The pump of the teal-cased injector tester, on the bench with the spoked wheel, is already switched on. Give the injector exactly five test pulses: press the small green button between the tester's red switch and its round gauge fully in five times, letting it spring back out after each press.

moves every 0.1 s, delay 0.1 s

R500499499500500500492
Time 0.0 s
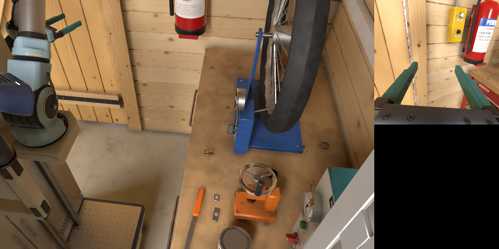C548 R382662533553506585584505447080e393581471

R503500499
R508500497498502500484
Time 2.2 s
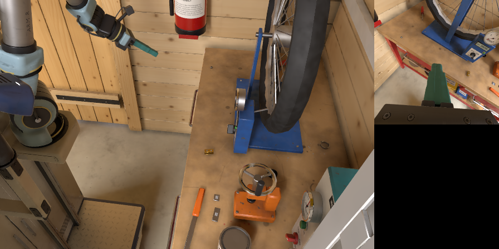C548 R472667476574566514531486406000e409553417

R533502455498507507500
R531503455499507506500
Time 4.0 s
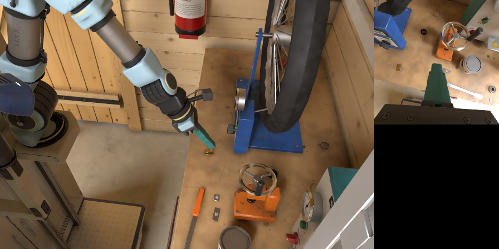C548 R516678380555583494502491400000e424555395

R517510449501502498500
R520512451501502497500
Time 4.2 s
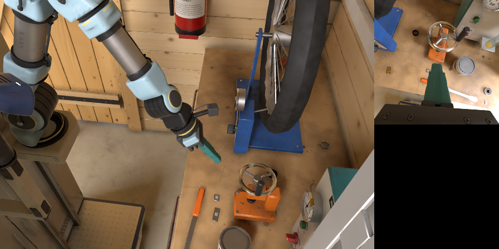C548 R520680369556583494501492400000e429557394

R524514453500501496500
R528515456500500495500e533522478
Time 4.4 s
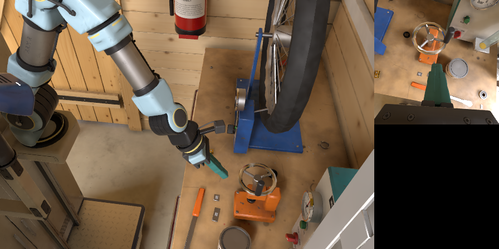C548 R524683359558581494499493400000e436560390

R532517460501499494500
R536519465502498493500
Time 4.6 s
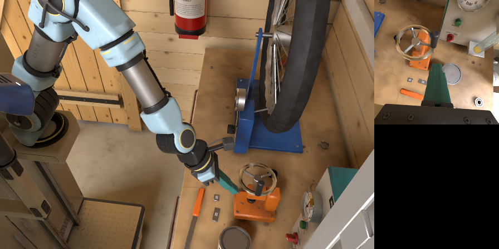C548 R531687349561579494499493400000e443565386

R541520473502497492500
R545520481502497491500
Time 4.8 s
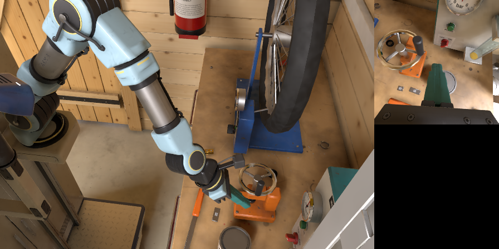C548 R539691342564576497501495400000e451571380

R544520488502497490500
R540518495502497490500
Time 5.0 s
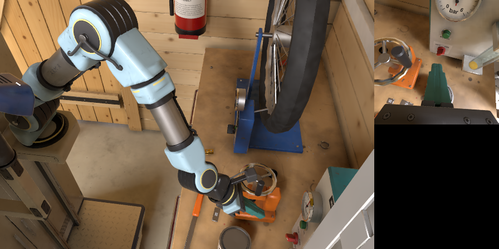C548 R549696338569572500503497400000e459579376

R534515498502498491500
R528511500502499492500
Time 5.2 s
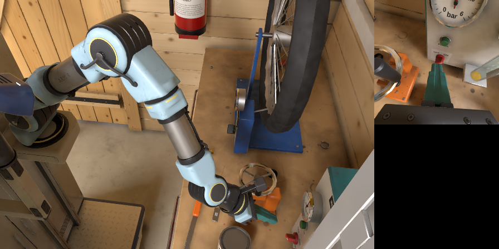C548 R557700337574567502505498400000e465587373

R520508501502499494500
R513505501502499496500
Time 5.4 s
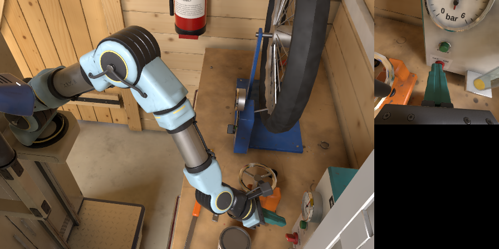C548 R563703337577563504506499400000e469592372

R507502500501500497500
hold
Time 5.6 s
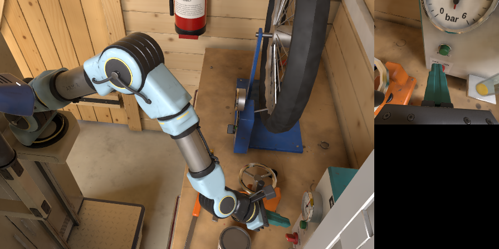C548 R565704337579561505507500400000e470595371

hold
hold
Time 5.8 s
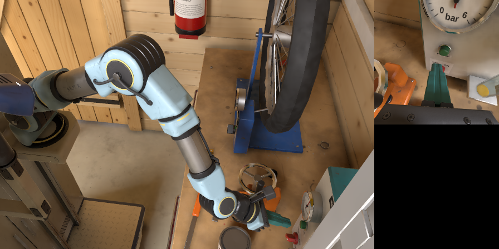C548 R565704337579561505506500400000e471596371

hold
hold
R499498501
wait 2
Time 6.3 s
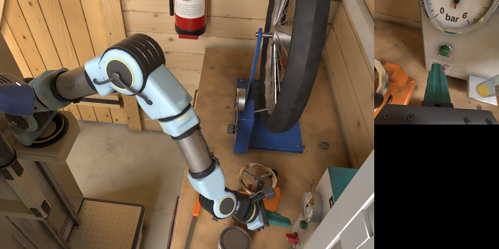C548 R565704337579561505506500400000e471596371

hold
R500498499
R502497499
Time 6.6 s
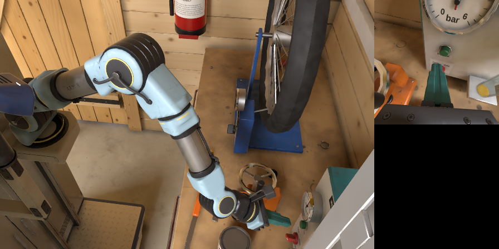C548 R565704337579561505506500400000e471596371

R503495498
R503495498
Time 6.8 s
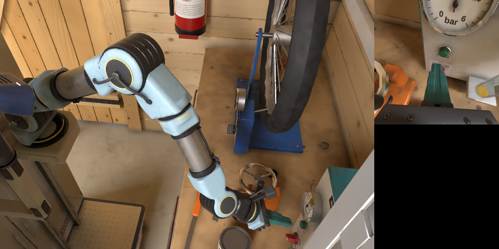C548 R566703337579561505506500400000e471596371

R502494498
R502494498
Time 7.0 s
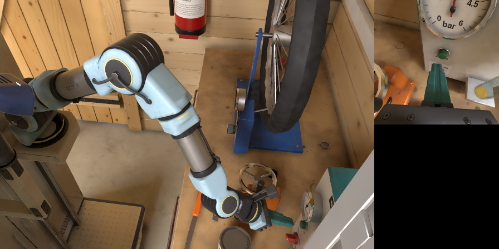C548 R567702336579561505506500400000e470595370

R502494498
R502495498
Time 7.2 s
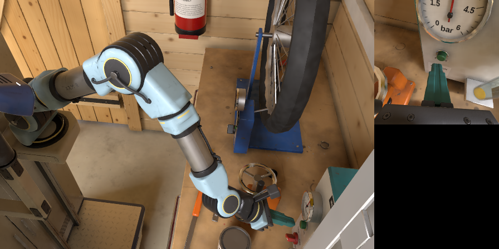C548 R567701336579561505506500400000e470595370

R503496498
R503496498
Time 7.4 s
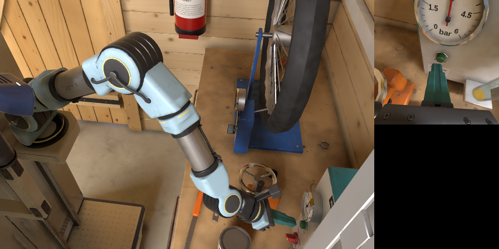C548 R568700335579561505506500400000e470595370

R504497499
R505498499
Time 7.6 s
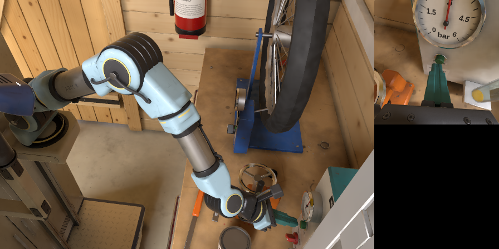C548 R569699335579561505506500400000e470595370

R505500499
R505499499
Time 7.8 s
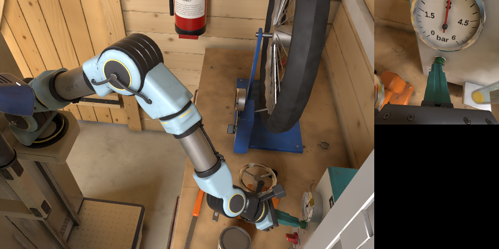C548 R570699335579561505506500400000e470595370

R505499499
R505499499
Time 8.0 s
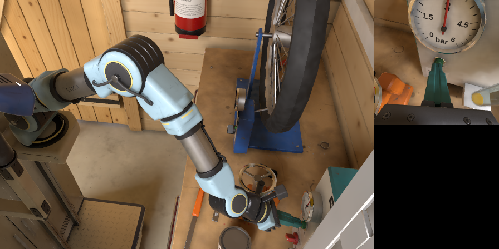C548 R571699335579561505506500400000e470596369

R505499499
R506499499
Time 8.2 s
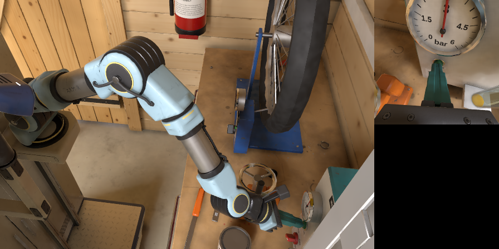C548 R572699334579561505506500400000e471597369

R499499500
R499499500
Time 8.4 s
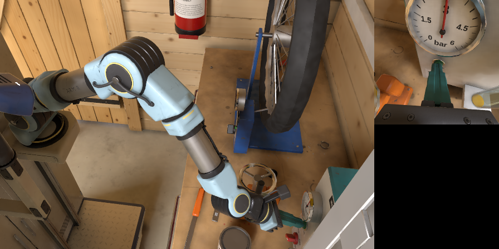C548 R572699334579561505506500400000e471597369

hold
hold
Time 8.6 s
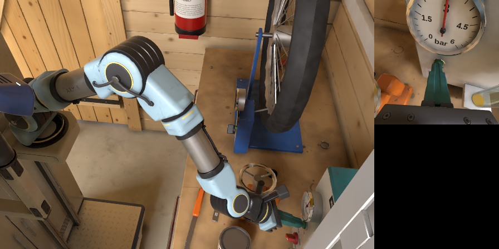C548 R572699335579561505506500400000e471596369

hold
hold
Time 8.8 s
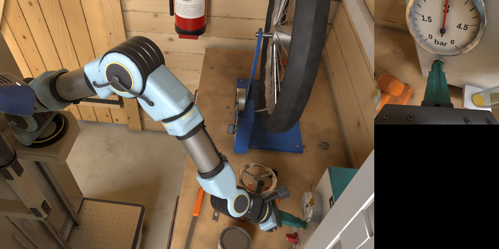C548 R572699334579561505506500400000e471596369

R497499500
R493499501
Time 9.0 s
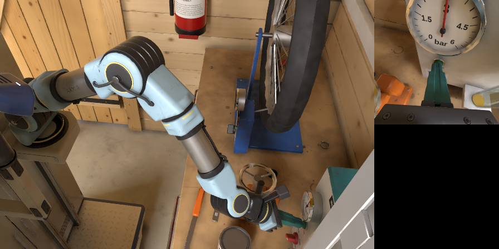C548 R572699335579561505506500400000e471596369

R492499501
R493499501
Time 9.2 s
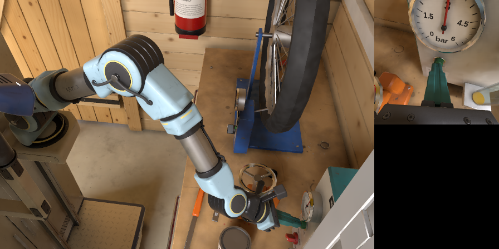C548 R570699335579561505506500400000e470596369

hold
hold
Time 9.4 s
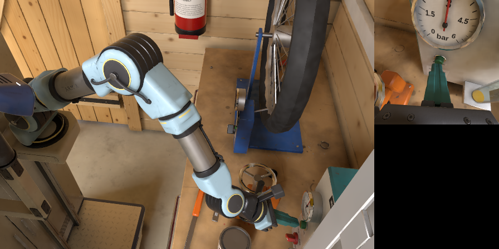C548 R569699335579561505506500400000e470595370

hold
R504500500
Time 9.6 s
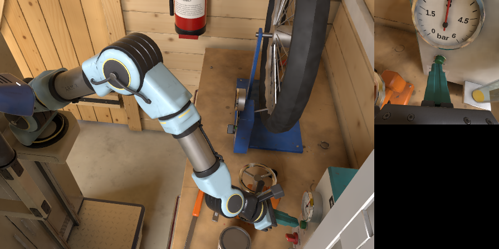C548 R569699335579561505506500400000e470595370

R509500499
R509500499
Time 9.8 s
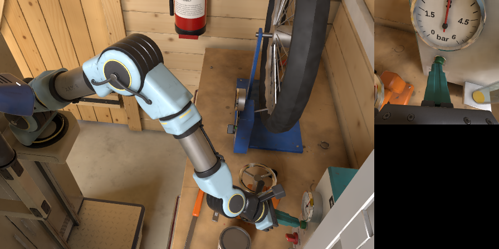C548 R570699335579561505506500400000e470595370

R507499499
R505499499
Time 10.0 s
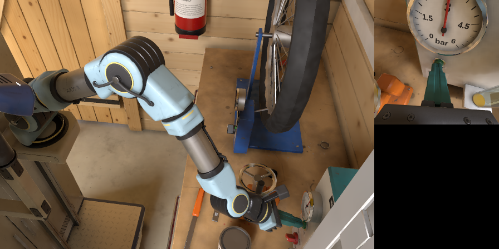C548 R572700335579561505506500400000e471596369

R503499499
R499499500
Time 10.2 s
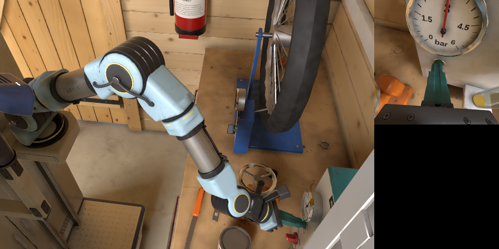C548 R572700335579561505506500400000e471597369

R495499500
R491499501
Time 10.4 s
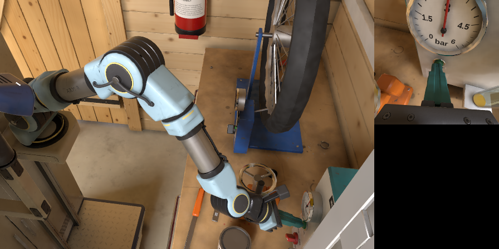C548 R571700335579561505506500400000e471597369

R492499501
R499499500
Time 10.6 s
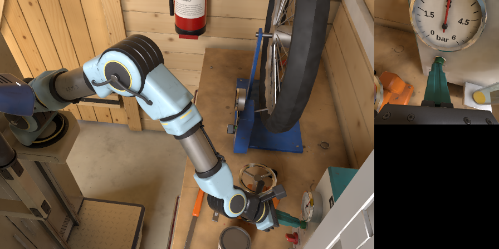C548 R569700335579561505506500400000e470596369

R507499499
R509499499
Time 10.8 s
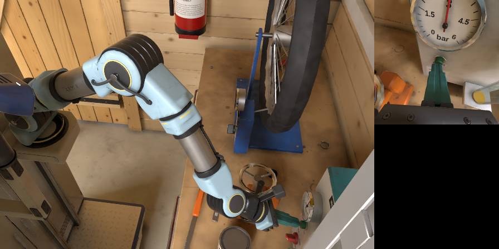C548 R570699335579561505506500400000e470595369

R507499499
R505499499
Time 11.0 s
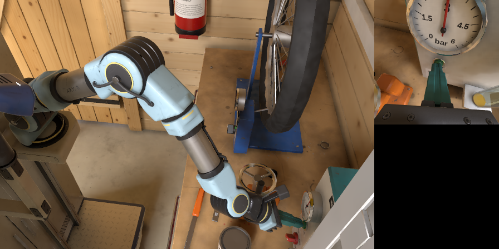C548 R572699335579561505506500400000e471596369

R503499500
R499499500
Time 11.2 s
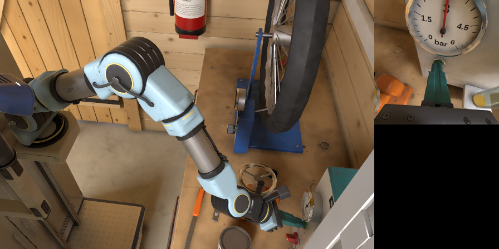C548 R572699335579561505506500400000e471597369

R495499501
R492499501
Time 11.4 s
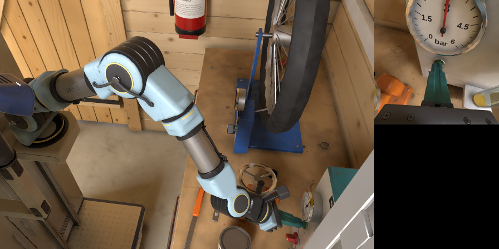C548 R571699335579561505506500400000e471597369

R492499501
R499499500
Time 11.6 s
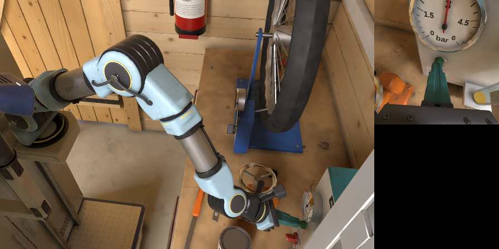C548 R570699335579561505506500400000e470596369

R506499499
R508500499
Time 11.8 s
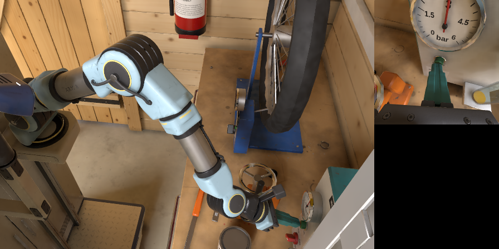C548 R570699335579561505506500400000e470595369

R507499499
R505499499
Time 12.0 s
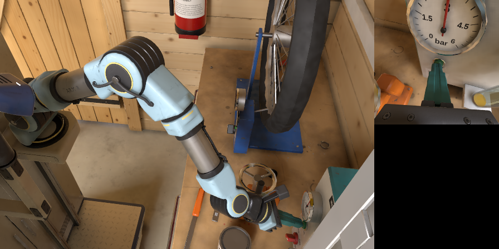C548 R572699335579561505506500400000e471596369

R503499500
R499499500
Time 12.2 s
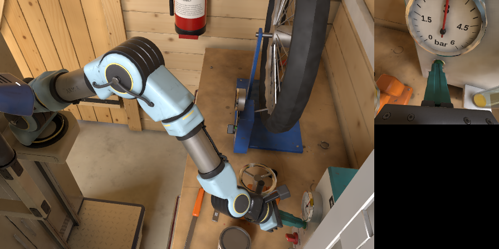C548 R572699335579561505506500400000e471597369

R495499501
R492499501
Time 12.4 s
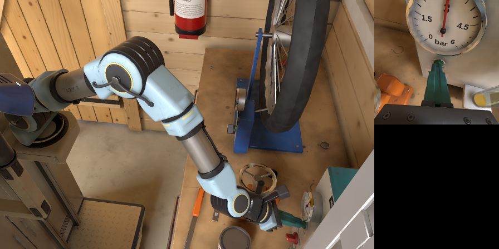C548 R571699335579561505506500400000e471596369

R492499501
R499499500
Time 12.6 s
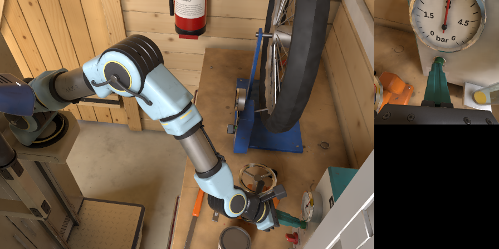C548 R570699335579561505506500400000e470596369

R506500499
R509500499
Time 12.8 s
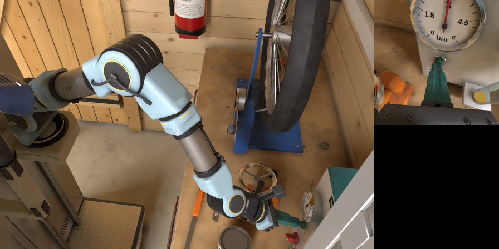C548 R570699335579561505506500400000e470595369

R507499499
R505499500
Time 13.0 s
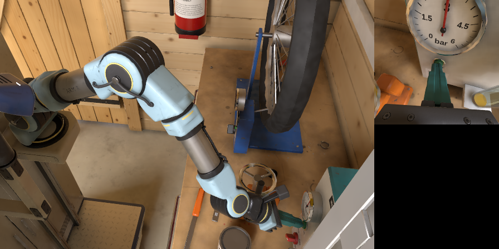C548 R572699334579561505506500400000e471596369

R503499500
R499499500
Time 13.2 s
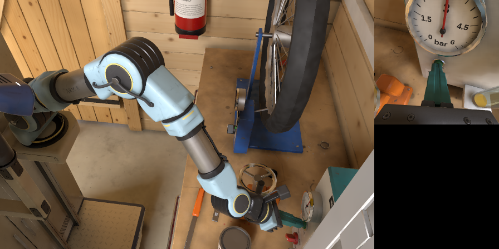C548 R572699334579561505506500400000e471597369

R495499501
R492499501
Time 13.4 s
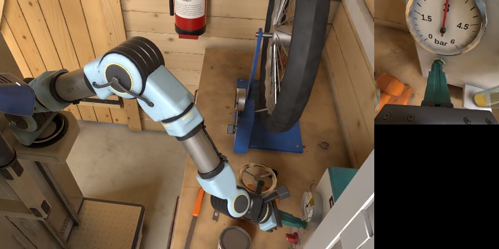C548 R571700335579561505506500400000e471597369

R491499502
R494499501
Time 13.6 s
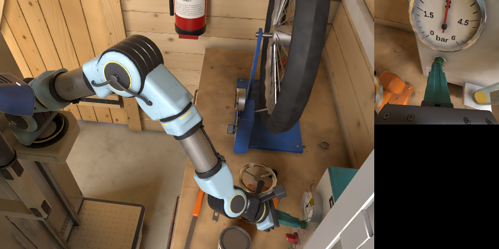C548 R570699335579561505506500400000e470596369

hold
hold
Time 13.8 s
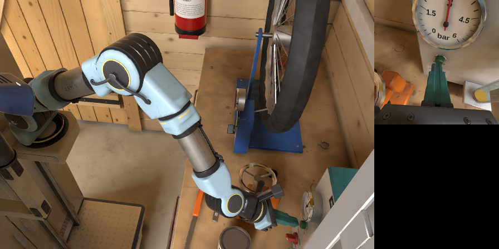C548 R569699335579561505506500400000e470595369

hold
R492497501500500500516
R484493501500500500532
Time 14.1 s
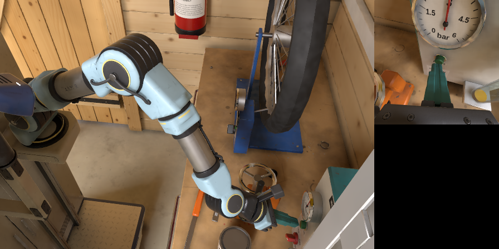C548 R569699335579561505506500400000e470595369

R476486498
R469480495500500500536
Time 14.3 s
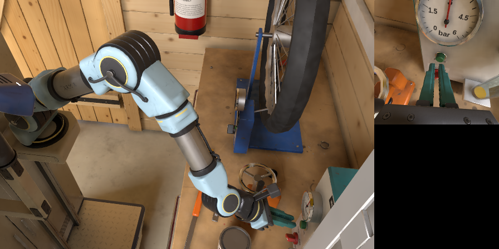C548 R566698335579561505506500400012e468593370

R467475494
R467473492500500500534
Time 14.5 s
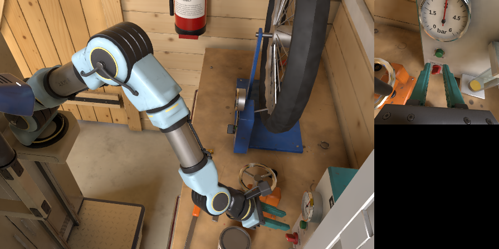C548 R559694334580560505506500400030e464587370

R467473490
R469474490500499501532
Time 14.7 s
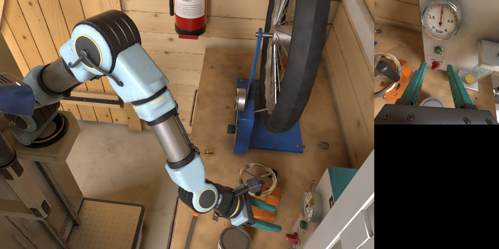C548 R552688333580560504506500400048e459582370

R473476491
R476479491501500500500
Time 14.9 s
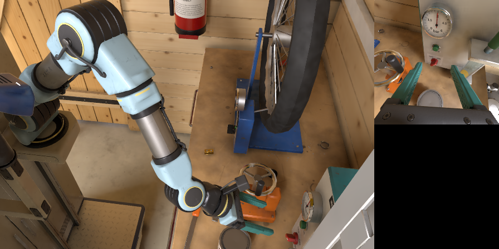C548 R545683330579561505506500400066e453576370

R481483493
R486486494
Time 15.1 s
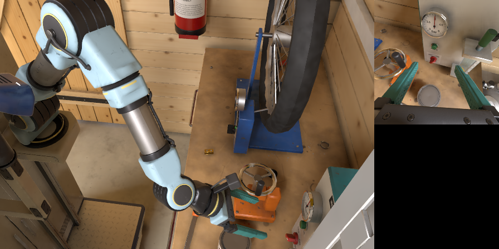C548 R540678329579561505506500400080e449573370

R491490497
R494494498
